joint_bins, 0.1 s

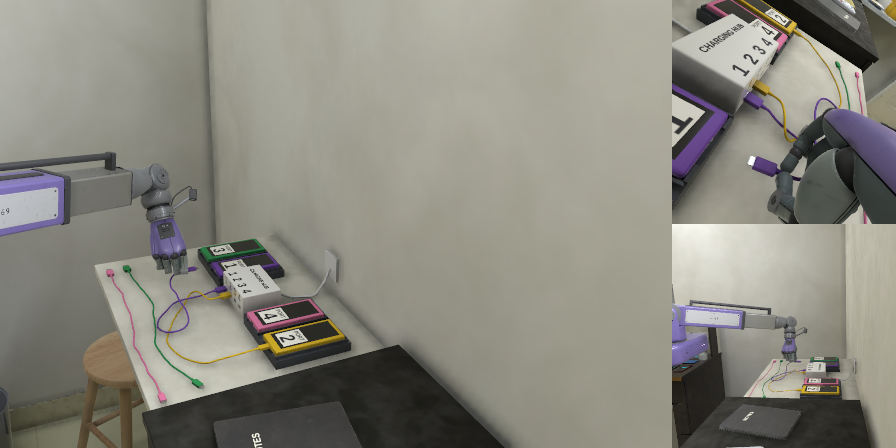R joints -35 80 156 -28 -95 135, 597 268 33, 15 8 -98, -9 -99 -10, 0, tips 18 40 103, 20 54 103, 7 33 76, -8 30 68, -17 31 61. Torso joints 704. Base. Camera 263 -1152 781, 42 82 -39, 89 -45 3

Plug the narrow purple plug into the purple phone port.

129 127 133 129 128 130 1 128 128 128 128 128 128 128 128 128 128 128 128 128 128 128 128 128 128 128
